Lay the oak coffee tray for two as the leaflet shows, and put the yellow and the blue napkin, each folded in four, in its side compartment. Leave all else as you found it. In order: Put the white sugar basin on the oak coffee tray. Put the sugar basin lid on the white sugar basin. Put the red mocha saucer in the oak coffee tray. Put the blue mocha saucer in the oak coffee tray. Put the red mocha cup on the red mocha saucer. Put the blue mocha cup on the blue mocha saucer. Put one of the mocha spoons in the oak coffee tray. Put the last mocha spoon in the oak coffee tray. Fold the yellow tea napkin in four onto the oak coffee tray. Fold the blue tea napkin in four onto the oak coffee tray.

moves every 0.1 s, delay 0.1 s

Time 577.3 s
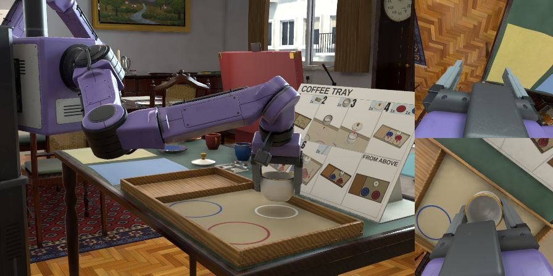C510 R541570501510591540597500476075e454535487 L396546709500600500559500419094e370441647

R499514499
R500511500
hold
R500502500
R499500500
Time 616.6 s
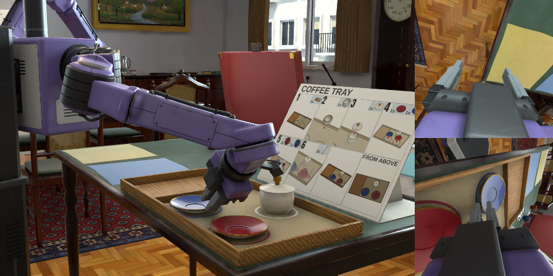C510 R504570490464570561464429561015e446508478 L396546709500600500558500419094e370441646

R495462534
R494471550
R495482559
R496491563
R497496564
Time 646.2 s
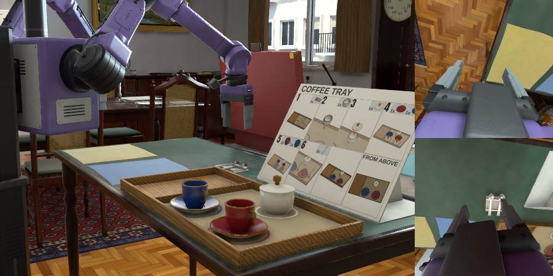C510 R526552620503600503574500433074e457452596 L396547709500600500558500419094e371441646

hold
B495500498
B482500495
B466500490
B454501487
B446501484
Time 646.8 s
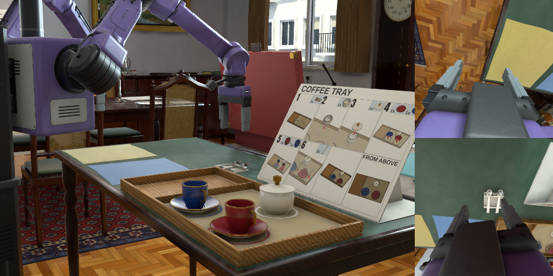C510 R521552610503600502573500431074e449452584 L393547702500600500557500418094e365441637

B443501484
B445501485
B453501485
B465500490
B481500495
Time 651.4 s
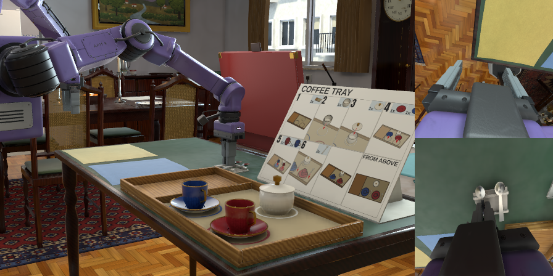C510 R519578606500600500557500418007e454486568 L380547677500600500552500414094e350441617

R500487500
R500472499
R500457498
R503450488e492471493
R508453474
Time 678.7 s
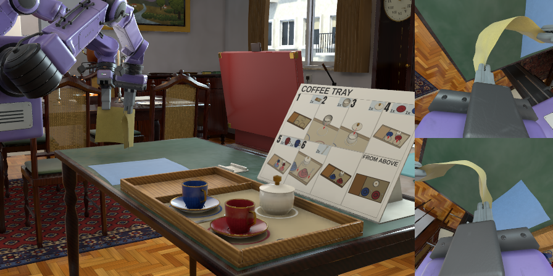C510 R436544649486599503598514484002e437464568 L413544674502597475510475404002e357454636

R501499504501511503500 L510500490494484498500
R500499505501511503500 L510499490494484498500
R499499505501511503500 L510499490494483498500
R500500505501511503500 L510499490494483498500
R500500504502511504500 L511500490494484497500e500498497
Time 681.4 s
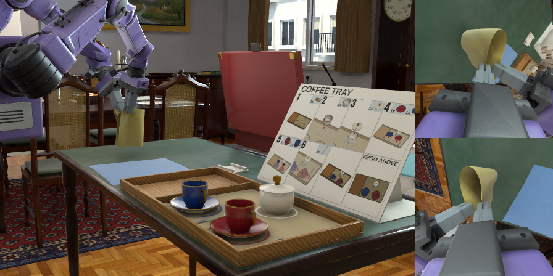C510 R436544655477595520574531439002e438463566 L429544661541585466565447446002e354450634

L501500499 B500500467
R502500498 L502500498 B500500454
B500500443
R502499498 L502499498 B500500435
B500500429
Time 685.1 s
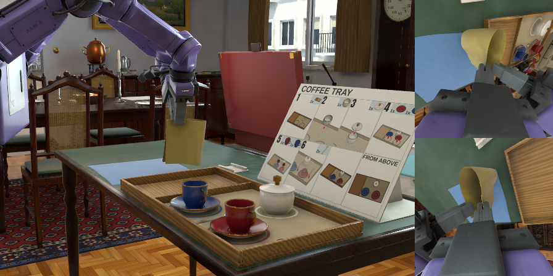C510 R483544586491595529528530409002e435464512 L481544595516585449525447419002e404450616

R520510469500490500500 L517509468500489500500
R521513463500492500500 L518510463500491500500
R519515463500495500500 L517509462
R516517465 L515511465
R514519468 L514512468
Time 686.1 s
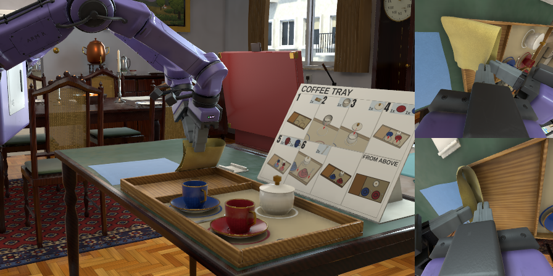C510 R498561558488595528539531413002e444473497 L495556566521585451534447423002e415463603

R510523476 L510516477e512519498
R509522478 L510515479e511519497
R508521480 L509514480e509518494
R508520482 L508513481e508517495
R508519482 L507512482e508517496
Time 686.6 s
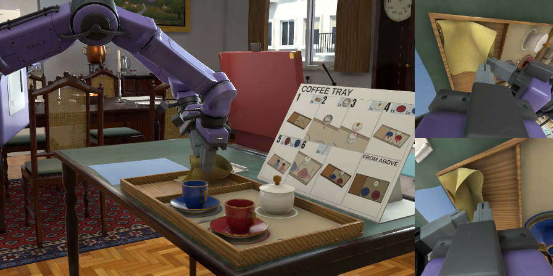C510 R503571548488595528539531413002e448479493 L499564555521585451534447423002e420472601

R507516484 L507510484e507516497
R505513487 L506508488e505513497
R503507493 L503505493e503508498
R501503497 Le501503500
hold
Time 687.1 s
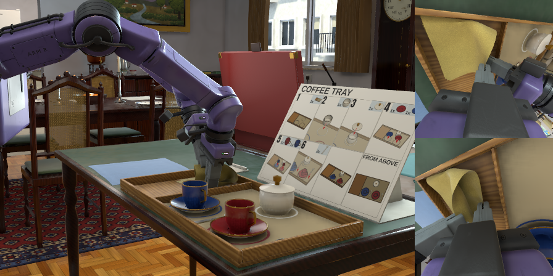C510 R505578542488595528539531413002e449483491 L502568549522585451534447423002e423477600

L500499500
hold
hold
R500500500500500501516 L499500500500500500490
L499500500
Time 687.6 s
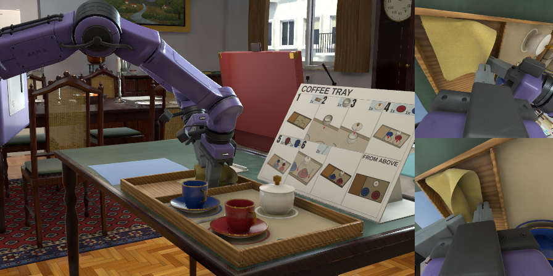C510 R505578542488595528539531413002e449483491 L502568549522585451534447423002e423477600

hold
hold
R500499500
R501494497
R502488495 L500500500
R502489495 Le503502509
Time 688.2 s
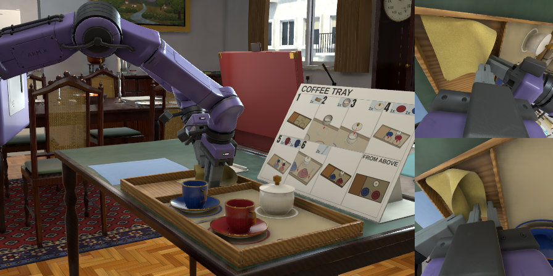C510 R506576541487595528539531413018e449482490 L502568549522585451534447423002e423477600

Le505505517
Le505507523
Le505510524
Le505511523
Le504512522
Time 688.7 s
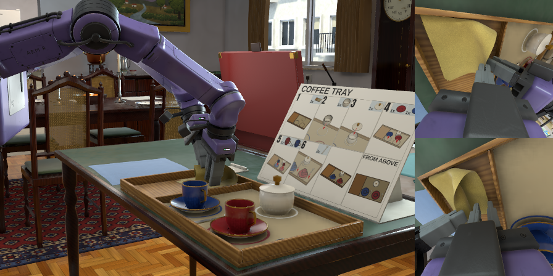C510 R506574540487595528539531413018e449482490 L502568549522585451534447423002e425481610

Le504514522
Le504516521
Le503517521
Le503519519
R502493496 L501501500501499501500e503518512
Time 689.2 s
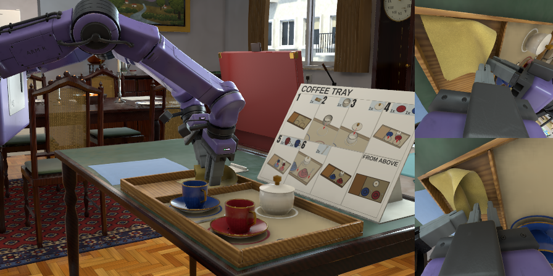C510 R506574540487595528539531413018e449482490 L502568549522585451534447423002e426488619

R505481489501500500500 L501503498503499501500
R508473482502500500500 L501506496505500502500
R509472478503500501500 L501508494507500503500
R508477479503500502500 L502509493508500503500
R507484484503500502500 L503509494508500503500
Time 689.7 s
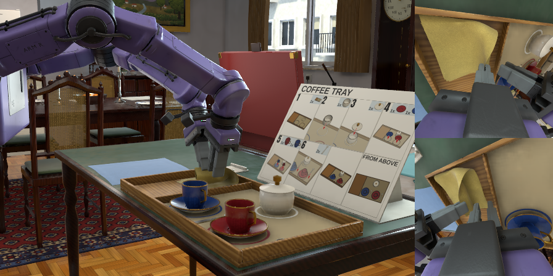C510 R509565534487594531538533414018e447478484 L503570548519588457536453420002e427492614

R504491490 L503509494507500503500
R502496495 L503509494507500503500
L502508494507500503500e500514480
L502506496506500502500
L501505497504500501500
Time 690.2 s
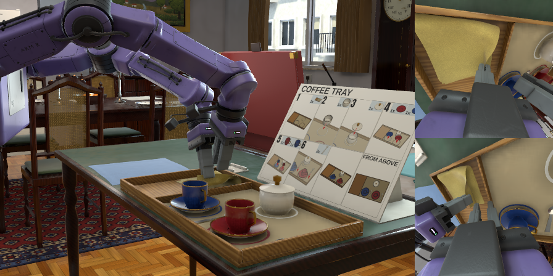C510 R511562530485593533538536415018e447479482 L504574545514594468538465415002e428497605

hold
L499501499501500500500
hold
hold
hold
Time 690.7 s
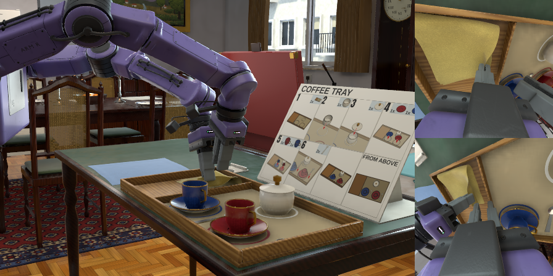C510 R511562530485593533538536415018e447479482 L504575545514594470539467414002e428498603

R500500500500500500518 L500500500500500501518
hold
hold
hold
R498500502500498500500 L499495502
R495500504499496500500 L498488504
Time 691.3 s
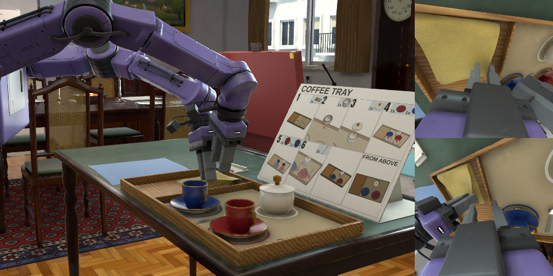C510 R511562530485593533538536415036e447479483 L504575545513595470539468414020e428498603

R491500509498492499500 L493483512501504500500
R486499514498487498500 L484482522502509500500
R482499518497483498500 L476486531503515501500
R480499521496480498500 L471492536504519502500
R479500522496479497500 L469497538504521502500e493485539
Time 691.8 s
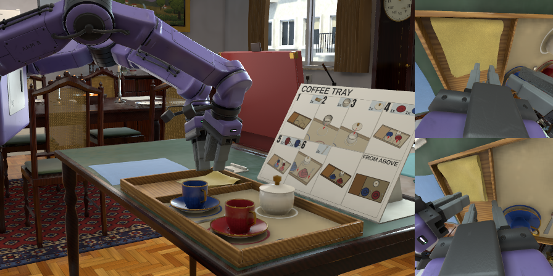C510 R505562536482595526554532422036e447476487 L498568553509595472528470409020e426488615

R479501522497479497500 L468500539505522501500e491487539
R479501522497479497500 L468500539505522501500e489489538
R479500522497479497500 L468500539505522501500e488490535
R480500521497479496500 L468500539505522501500e487491533
R480499522498480496500 L468501539505522500500e485490532
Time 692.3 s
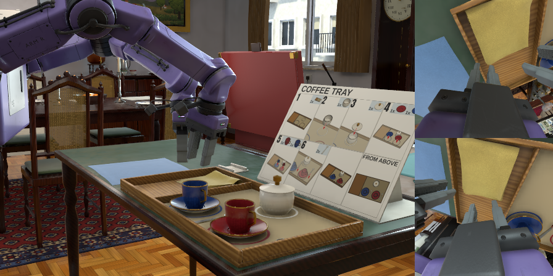C510 R495562546480597514579525444036e445473494 L483568571499597477495477403020e421482633

R480500522498480496500 L469501539505522500500e484493532
R480500522498479496500 L469501540506521500500e482493531
R480500522498479496500 L469501540506521499500
R480500522499479496500 L469500540505522499500
R480500522499479495500 L469500539504522499500
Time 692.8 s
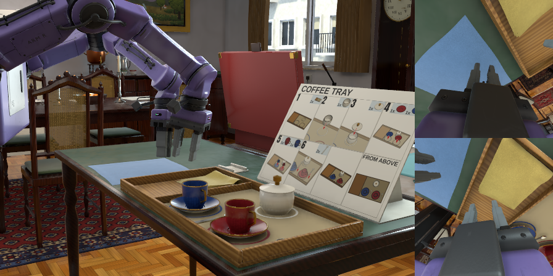C510 R486562556483598505595517473036e443471500 L468568589495599486462485409020e412478648

R480500522499479495500 L470500539505522498500e475498531
R481500523500479495500 L470501540505522498500e473501532
R481500523500479496500e497498511 L470501539504522498500
R481501523500479496500e497499510 L471501539504522498500
R480503523501480496500 L471502539504521497500
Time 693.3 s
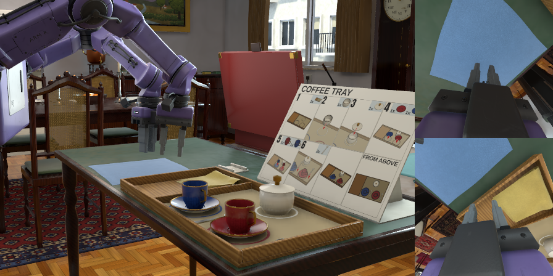C510 R477562567490600499599510507036e440469506 L454568607495600494432493427020e398478663

R480505523501480495500 L473504536504520497500
R481508524502480495500 L476508532503517497500
R482513522501481496500 L481510525502514498500
R485519519502483497500 L486511518502510499500
R489521514501487498500 L492509510502506500500
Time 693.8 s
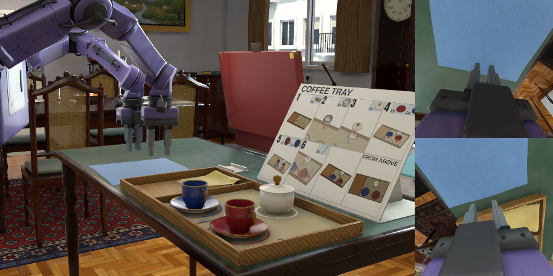C510 R468566578498600499592503538036e439470513 L443571622500600499414499449020e384482673

R493519509501492498500 L497505504
R496514504501496499500
L500500500500500500500
hold
R500500500
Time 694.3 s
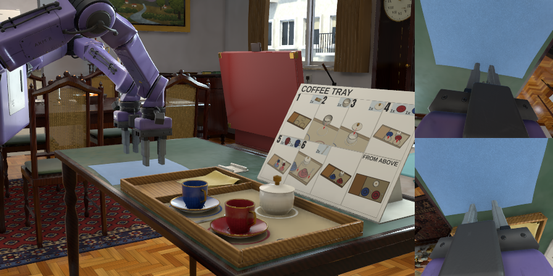C510 R465573581500600500588500548036e439473515 L442573624500600500412500452020e384483673

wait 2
R500506499 L499507499500500500516e501505501
R500512499 L499513499e503507501
R500517499 L499518499e505507500
R500518500 L500518500e507508499
R500517500 L500516500e506506499
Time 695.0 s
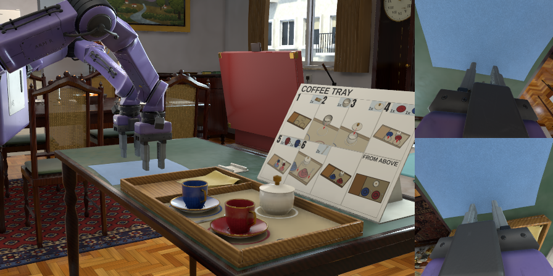C510 R465577581499600500588500548036e440476517 L442577624500600500412500452036e386486673

R500513500500500499500 L500513500
R500508500 L500508500
hold
hold
hold
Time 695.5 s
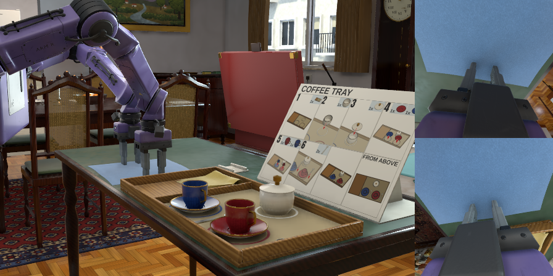C510 R465581581500600500588500548036e440477518 L442582624500600500412500452036e387487673

R499502500500500500497 L500501500500500500497
hold
R500502500500500500497 L500501500500500500497
hold
R500502499500500500497 L500501500500500500497
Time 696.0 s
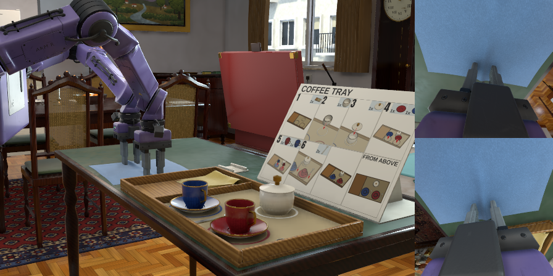C510 R465581581500600500588500548030e440477518 L442582624500600500412500452030e387487673

hold
R500502499500500500497 L500501500500500500497
hold
R501502500500500500497 L501501500500500500497
hold
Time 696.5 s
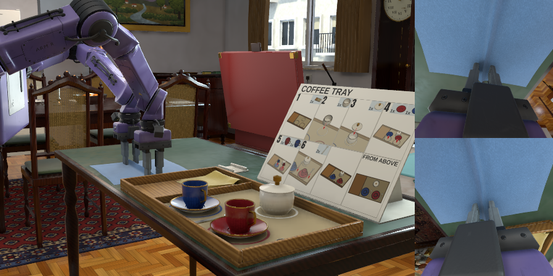C510 R465581581500600500588500548021e440477518 L442582624500600500412500452021e387487673

R501502500500500500497 L501501500500500500497
hold
R500502500500500500497 L500501500500500500497
hold
R500502500500500500497 L500501500500500500497
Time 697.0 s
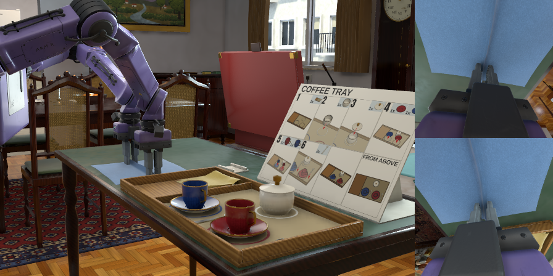C510 R465581581500600500588500548016e440477518 L442582624500600500412500452015e387487673

hold
R500502499500500500497 L501501500500500500497
hold
R500502499500500500497 L501501500500500500497
hold
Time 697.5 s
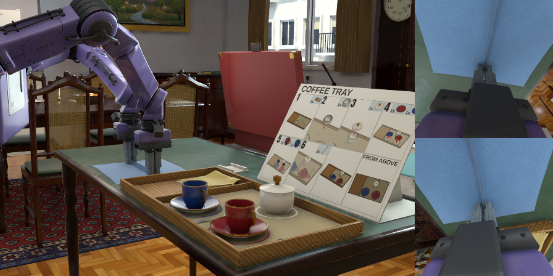C510 R465581581500600500588500548003e440477518 L442582624500600500412500452002e387487673

R501502500500500500497 L500501500500500500497
hold
hold
L500501500500500500507
hold
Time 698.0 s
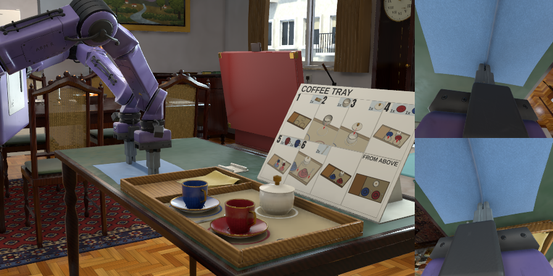C510 R465581581500600500588500548002e440477518 L442582624500600501412500452002e387487673

R500502500500500500507
hold
hold
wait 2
R501493499 L500493500
R501483499 L500482500
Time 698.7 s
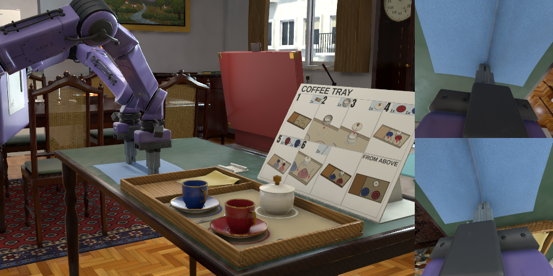C510 R465581581500600500588500548002e440477518 L442581624500600500412500452002e387486673

R501467500 L501467500
R499456500 L500456500e485486502
R499449499 L499450500e484486502
R500448499e493479485 L499448500500500501500e484486501
R500448500 L500447500e486484499
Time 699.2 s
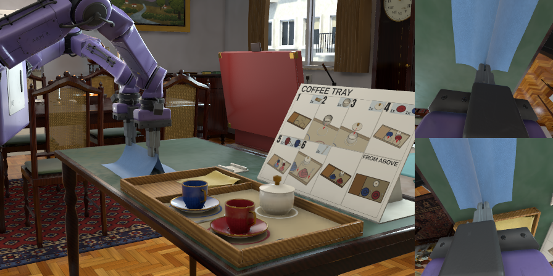C510 R465561581501600500588499548002e437467512 L442561624501600500412501452002e380480674

R500450499500501501500 L501449498500499501500e489483497
R501460494499506501500 L501460494500494501500
R501473489499513501500 L501473491499489502500
R501486487499517501500 L503485488499485502500
R502493487500518502500 L504493486498484503500
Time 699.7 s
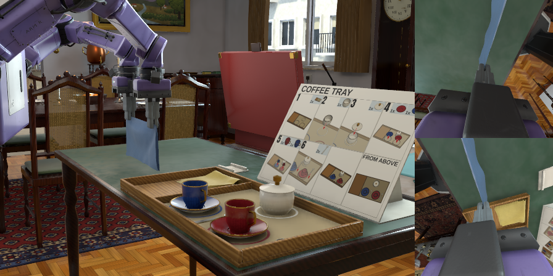C510 R465544578500600500594500535002e433459507 L442545621499600499419499442002e378473671

R501498487499518502500 L504498485498483503500
R501499488499518502500 L503500485498484503500
R500500489499518502500 L503500485497484502500
R499500490500518503500 L504499484496484502500
R499500490500518503500 L505499483496483503500e509496493
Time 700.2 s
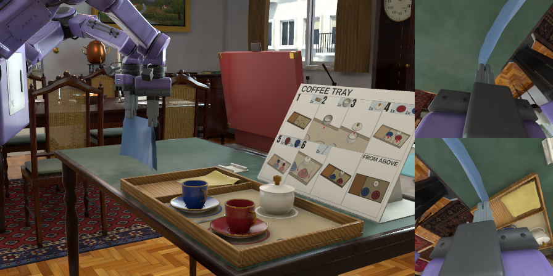C510 R465544573496600500600504507002e431456505 L444544614495600494437493423002e382468667

R499500491500518503500 L505500482496484503500
R499500491500517503500 L505500482495484503500
R499500492500517503500 L505500481495484502500
R498500493501518503500 L505500481494484502500
R498500493501518504500 L506500480494484502500
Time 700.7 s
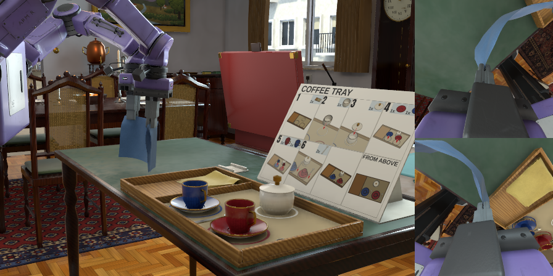C510 R465544569491600502597509478002e429454503 L446544605493599486460484410002e387466663

R498500494501518504500 L506500480494484502500
R498500494501517504500 L506500479494484502500
R497500495502517503500 L506500479493484502500
R497500495502517503500 L506500479493484501500e505502498
R497500496502518503500 L506499479492484501500
